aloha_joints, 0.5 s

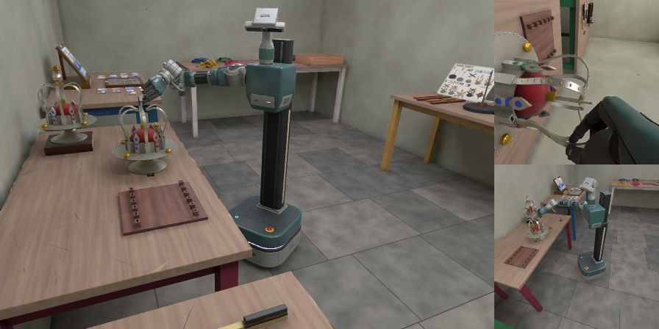R joints 60 73 -47 121 48 -52 -19, 592 -277 983, 72 -42 -55, 56 82 11, 0, tips 15 38 124, 16 53 125, 7 45 63, -10 43 56, -22 41 51. Torso joints 543. Base. Camera 1491 823 1308, -77 -49 -40, -55 84 3
[1.055, 1.271, -0.813, 2.111, 0.835, -0.908, -0.337, 0.00, 0.015, 0.038, 0.124, 0.016, 0.053, 0.125, 0.007, 0.045, 0.063, -0.010, 0.043, 0.056, -0.022, 0.041, 0.051, 0.543, 0.000, 0.000, 0.000]

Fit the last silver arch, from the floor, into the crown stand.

[1.038, 1.265, -0.819, 2.107, 0.810, -0.894, -0.327, 0.00, 0.018, 0.047, 0.121, 0.018, 0.044, 0.121, 0.007, 0.045, 0.063, -0.010, 0.044, 0.055, -0.021, 0.041, 0.051, 0.543, 0.000, 0.000, 0.000]
